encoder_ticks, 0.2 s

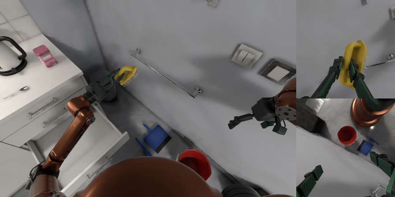R joints 127 121 -107 139 109 -92 41, 372 -450 518, 0 0 -100, -1 100 0, 138. L joints 21 41 -13 127 47 -27 151, 667 147 556, 73 -68 6, -55 -64 -53, 21. Torso joints 309. Camera 143 -1 1118, 54 -1 -84, -2 -100 0
3493,3424,831,3634,3284,996,2513,138,2283,2513,1895,3496,2586,1743,3767,21,309

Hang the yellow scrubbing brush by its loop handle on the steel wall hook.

3494,3425,831,3633,3285,996,2512,138,2385,2483,1866,3465,2630,1728,3782,0,309
